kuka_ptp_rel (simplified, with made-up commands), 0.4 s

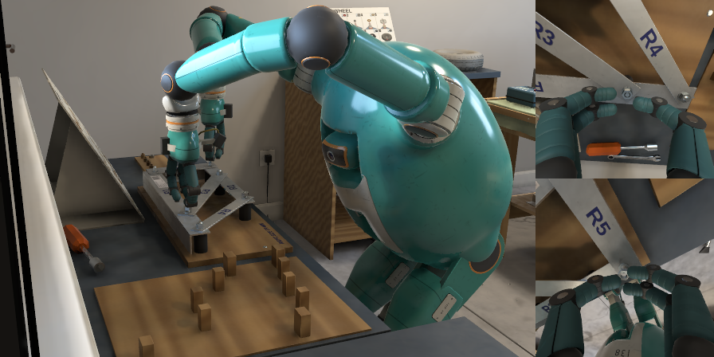R joints 129 85 -90 136 103 -79 -164, 376 -199 69, 0 0 -100, -48 -88 0, 4, tips 0 -13 130, 12 11 131, -12 5 129. L joints 143 52 -110 97 -63 69 155, 519 79 70, -1 -1 -100, -3 100 -1, 20, tips 0 19 129, 12 -18 130, -12 -17 131. Torso joints 355. Base. Camera 830 1262 504, -36 -88 -30, -93 37 1

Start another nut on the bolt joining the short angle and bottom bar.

R: PTP_REL {A1 -1.22, A2 -0.33, A3 -0.50, A4 0.07, A5 -1.53, A6 0.85, A7 0.23}
R: GRIP(0.0)
L: GRIP(19.4)
